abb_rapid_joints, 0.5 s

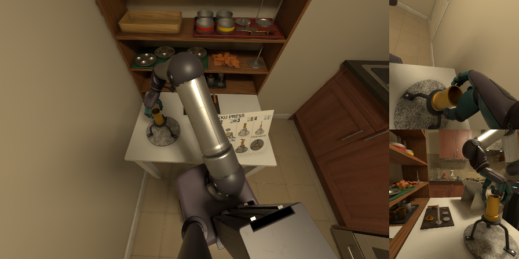R joints -12 49 -2 72 36 78 -125, 543 200 224, 0 0 -100, -54 84 0, 59, tips 15 10 124, 24 83 126, 6 84 126, -10 40 66, -21 39 60. Torso joints 724. Base. Camera 8 134 834, 49 -16 -86, -31 -95 0
MoveAbsJ [-12.5,48.8,-1.8,71.7,36.3,77.6,-125.2], vmax, fine, tool0;
g_MoveTo 58.9;
Set_thumb [15.3,9.7,124.5];
Set_index [24.0,83.1,125.7];
Set_middle [6.5,83.9,125.8];
Set_ring [-9.9,40.4,66.1];
Set_little [-21.2,38.9,59.7];
Set_torso [724.0];
Set_base [0.0,0.0,0.0];

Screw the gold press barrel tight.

g_MoveTo 31.2;
Set_thumb [15.4,18.1,124.5];
Set_index [24.0,72.3,125.7];
Set_middle [6.4,74.1,124.6];
Set_ring [-9.9,40.5,66.1];
Set_little [-21.0,38.8,59.7];
